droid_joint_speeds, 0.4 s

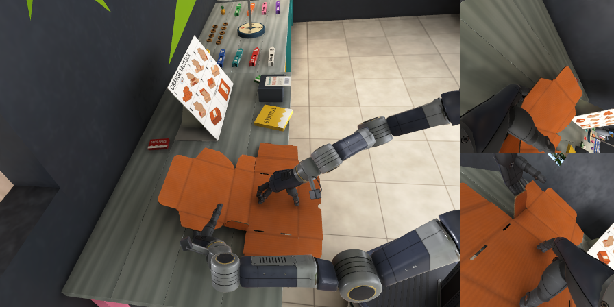R joints -9 57 -56 72 15 -76 47, 564 125 16, 11 2 -99, 95 28 11, 96, tips 14 -12 122, 23 106 124, 6 107 125, -10 40 66, -22 39 60. L joints 30 63 -10 33 67 -74 55, 722 300 94, 32 -95 -6, -63 -25 73, 96, tips 15 12 123, 21 -105 124, 4 -107 125, -13 -107 122, -28 -105 102. Torso joints 446. Base. Camera 354 710 874, 37 -60 -70, -90 -42 -12

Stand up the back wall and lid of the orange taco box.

[-0.09, 0.12, 0.10, -0.25, 0.24, -0.09, -0.15, 0.09, 0.003, 0.001, 0.000, 0.000, 0.000, 0.000, 0.002, -0.003, 0.001, 0.000, 0.000, 0.000, 0.000, 0.000, 0.000, 0.00, -0.07, 0.02, 0.09, 0.05, 0.02, -0.12, 0.00, 0.000, 0.000, 0.000, 0.001, -0.002, 0.000, 0.000, 0.000, 0.000, 0.000, 0.000, 0.000, 0.000, 0.000, 0.000, -0.001, 0.000, 0.000, 0.000]
